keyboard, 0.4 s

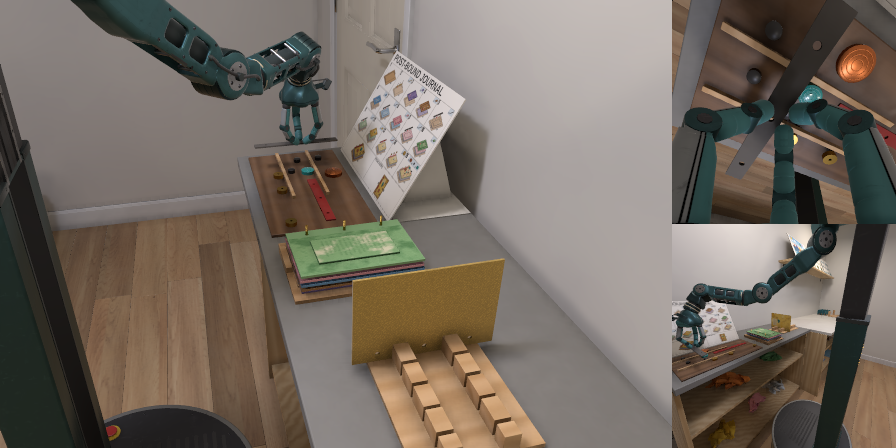R -90 543 1395, 0 100 0, 24 0 -97, 15, tips 0 -19 151, 12 7 150, -12 7 150. Base. Camera 630, 0 49 87, 100 0 0

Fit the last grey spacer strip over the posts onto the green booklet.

> r39 w1 x15
